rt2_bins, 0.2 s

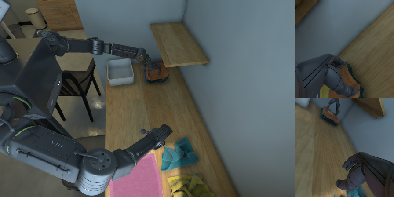R 604 -121 88, 4 4 -100, 68 73 6, 35, tips 13 16 104, 17 64 105, 3 65 105, -11 64 102, -23 66 92. L 631 361 108, 0 -1 -100, -100 -2 0, 66, tips 13 -2 104, 18 -80 105, 3 -80 105, -10 -81 102, -23 -82 89. Base. Camera 463 -461 864, 9 62 -78, 99 -13 2

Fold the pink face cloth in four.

0 127 126 128 128 128 128 145 128 128 128 128 128 128 128 128 128 128 128 128 128 128 128 122 116 129 128 128 123 116 128 121 128 128 134 128 128 134 127 128 134 128 128 133 129 128 128 128
